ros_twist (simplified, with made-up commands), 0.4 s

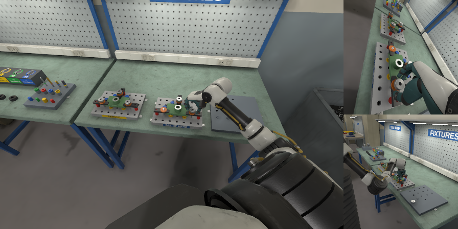R 452 -401 952, 0 -1 -100, 94 35 -1, 38, tips 15 20 124, 24 74 125, 6 74 125, -10 40 66, -21 39 60. Base. Head -30 50. Camera 57 -45 1535, 56 -32 -77, -50 -87 0

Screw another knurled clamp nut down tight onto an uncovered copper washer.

twist: {linear: {x: 0.000, y: -0.002, z: -0.001}, angular: {x: 0.00, y: 0.00, z: 1.70}}
gripper: {position: 0.030}
thumb: {thumb_x: -0.001, thumb_y: 0.014, thumb_z: 0.002}
index: {index_x: 0.000, index_y: -0.017, index_z: -0.001}
middle: {middle_x: 0.000, middle_y: -0.013, middle_z: 0.000}
ring: {ring_x: 0.000, ring_y: 0.000, ring_z: 0.000}
little: {little_x: 0.000, little_y: 0.000, little_z: 0.000}
cmd_vel: {linear: {x: 0.000, y: 0.000}, angular: {z: 0.000}}
head: {pan: 0.00, tilt: 0.00}
